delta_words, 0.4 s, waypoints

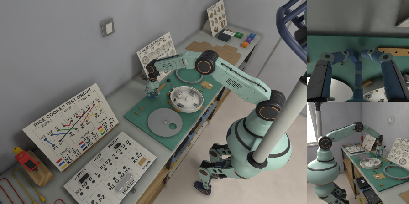R 27 930 915, 0 100 -1, 91 0 40, 23, tips 0 -21 146, 14 8 144, -18 13 146. Base. Camera 967, 3 74 67, 100 -4 0

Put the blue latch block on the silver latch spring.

R right 7 up 38 near 1 ccw 1 close 15t500504499i500500500m504496498 B500500500
